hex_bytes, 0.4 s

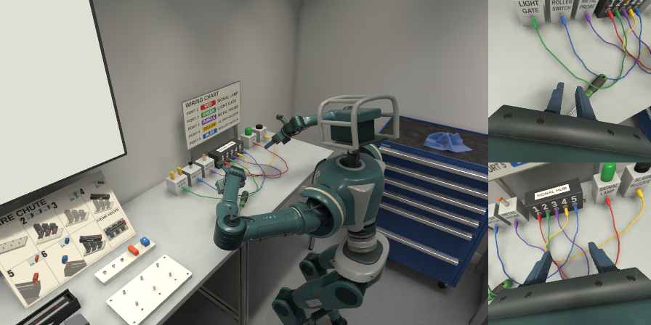R 141 742 1424, -54 74 40, 60 0 80, 70. L -76 786 1066, -20 78 59, 92 -5 39, 23. Base. Camera 1774, 0 52 86, 100 0 0

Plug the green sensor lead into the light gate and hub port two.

8008008008008008005D36688D988256B772A8BC9F800800800
